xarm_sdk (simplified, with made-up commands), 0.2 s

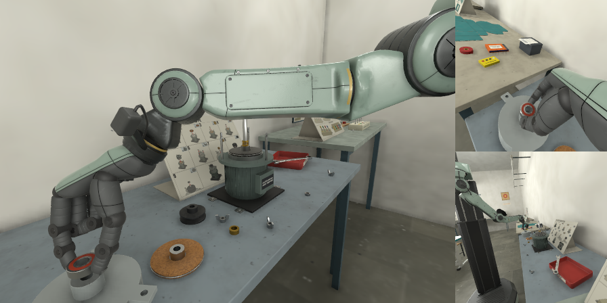R -291 662 129, -33 -8 -94, -22 98 -1, 17, tips 21 30 149, 21 80 150, 8 54 75, -14 51 67. Base. Camera -434 366 337, 88 42 -24, 42 -91 -4
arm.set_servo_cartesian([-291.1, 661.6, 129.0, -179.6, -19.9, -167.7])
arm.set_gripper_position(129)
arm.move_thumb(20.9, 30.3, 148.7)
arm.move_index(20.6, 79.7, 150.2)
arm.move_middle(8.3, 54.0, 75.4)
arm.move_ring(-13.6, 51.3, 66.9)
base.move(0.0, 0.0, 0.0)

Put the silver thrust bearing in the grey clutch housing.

arm.set_servo_cartesian([-291.7, 662.8, 119.7, -180.0, -20.0, -167.8])
arm.set_gripper_position(15)
arm.move_thumb(22.7, 41.8, 146.5)
arm.move_index(22.0, 66.6, 146.5)
arm.move_middle(8.3, 54.0, 75.3)
arm.move_ring(-13.5, 50.5, 67.5)
